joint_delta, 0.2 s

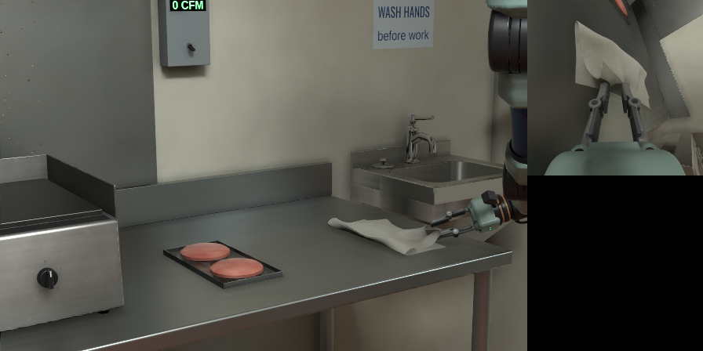R joints 57 34 43 68 -103 -163, 418 -255 32, 58 75 -31, 61 -16 77, 20. Torso joints 341. Base. Camera -846 1092 521, 81 -55 -20, -56 -83 -1

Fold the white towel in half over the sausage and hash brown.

R501502499500499500499 B500500500
